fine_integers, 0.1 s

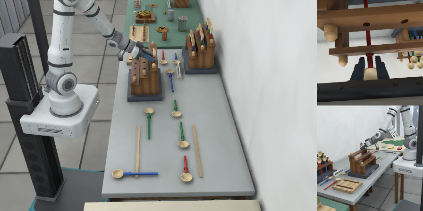R 437 307 1069, 83 19 -52, -22 98 0, 23. Base. Camera 722 -1274 1969, -12 79 -60, 99 16 0
43743,30725,106867,-2363,21112,1313,2269,0,0,0

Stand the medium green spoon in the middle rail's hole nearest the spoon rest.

42692,30412,107544,-2360,21112,1314,2269,19,1,0
